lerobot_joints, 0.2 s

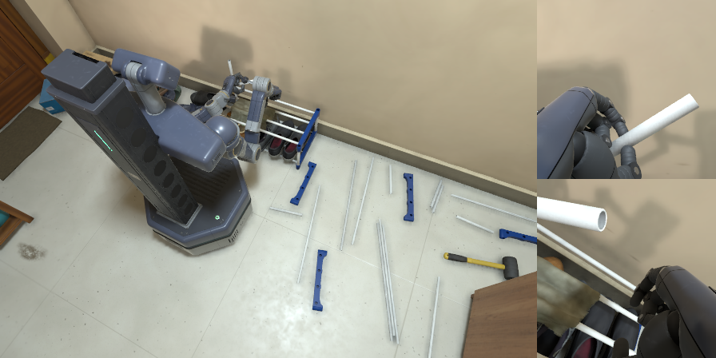R joints -4 32 -4 97 0 -97 9, 538 -141 385, -9 5 -99, 100 0 -9, 25, tips 16 19 106, 16 75 107, 6 44 74, -10 40 66, -21 39 59. L joints -1 9 -36 98 -61 -42 95, 568 15 424, 76 -32 -56, -65 -43 -63, 2, tips 18 -34 106, 19 -58 108, 7 -45 63, -10 -43 56, -22 -42 51. Torso joints 41. Base. Camera -406 -697 1586, 40 26 -88, 46 -89 -5
{"right_j1.pos": -4.0, "right_j2.pos": 32.4, "right_j3.pos": -3.7, "right_j4.pos": 96.5, "right_j5.pos": 0.4, "right_j6.pos": -96.8, "right_j7.pos": 8.8, "right_grip.pos": 26, "right_thumb_x.pos": 16.3, "right_thumb_y.pos": 19.4, "right_thumb_z.pos": 106.3, "right_index_x.pos": 16.3, "right_index_y.pos": 74.6, "right_index_z.pos": 107.4, "right_middle_x.pos": 6.3, "right_middle_y.pos": 43.5, "right_middle_z.pos": 74.2, "right_ring_x.pos": -9.7, "right_ring_y.pos": 40.2, "right_ring_z.pos": 65.9, "right_little_x.pos": -21.5, "right_little_y.pos": 39.1, "right_little_z.pos": 59.1, "left_j1.pos": -1.0, "left_j2.pos": 9.1, "left_j3.pos": -35.7, "left_j4.pos": 97.9, "left_j5.pos": -60.7, "left_j6.pos": -41.9, "left_j7.pos": 94.6, "left_grip.pos": 2, "left_thumb_x.pos": 17.7, "left_thumb_y.pos": -34.0, "left_thumb_z.pos": 105.7, "left_index_x.pos": 18.9, "left_index_y.pos": -57.8, "left_index_z.pos": 107.6, "left_middle_x.pos": 6.5, "left_middle_y.pos": -44.5, "left_middle_z.pos": 63.1, "left_ring_x.pos": -10.1, "left_ring_y.pos": -43.2, "left_ring_z.pos": 55.8, "left_little_x.pos": -21.9, "left_little_y.pos": -41.5, "left_little_z.pos": 51.3, "t1.pos": 41.5, "forward.pos": 0.0, "left.pos": 0.0, "turn_left.pos": 0.0}

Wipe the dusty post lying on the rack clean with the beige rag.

{"right_j1.pos": -4.0, "right_j2.pos": 32.4, "right_j3.pos": -3.7, "right_j4.pos": 96.5, "right_j5.pos": 0.4, "right_j6.pos": -96.8, "right_j7.pos": 8.8, "right_grip.pos": 26, "right_thumb_x.pos": 15.9, "right_thumb_y.pos": 19.3, "right_thumb_z.pos": 105.7, "right_index_x.pos": 16.1, "right_index_y.pos": 75.2, "right_index_z.pos": 107.6, "right_middle_x.pos": 6.3, "right_middle_y.pos": 43.9, "right_middle_z.pos": 74.0, "right_ring_x.pos": -9.8, "right_ring_y.pos": 40.3, "right_ring_z.pos": 65.4, "right_little_x.pos": -21.3, "right_little_y.pos": 39.1, "right_little_z.pos": 59.1, "left_j1.pos": 1.0, "left_j2.pos": 9.8, "left_j3.pos": -33.5, "left_j4.pos": 100.9, "left_j5.pos": -53.6, "left_j6.pos": -39.7, "left_j7.pos": 96.2, "left_grip.pos": 0, "left_thumb_x.pos": 20.0, "left_thumb_y.pos": -52.0, "left_thumb_z.pos": 95.2, "left_index_x.pos": 22.4, "left_index_y.pos": -38.8, "left_index_z.pos": 94.7, "left_middle_x.pos": 6.6, "left_middle_y.pos": -44.6, "left_middle_z.pos": 63.1, "left_ring_x.pos": -10.2, "left_ring_y.pos": -43.5, "left_ring_z.pos": 55.6, "left_little_x.pos": -21.3, "left_little_y.pos": -40.7, "left_little_z.pos": 51.9, "t1.pos": 41.5, "forward.pos": 0.1, "left.pos": 0.0, "turn_left.pos": 0.0}
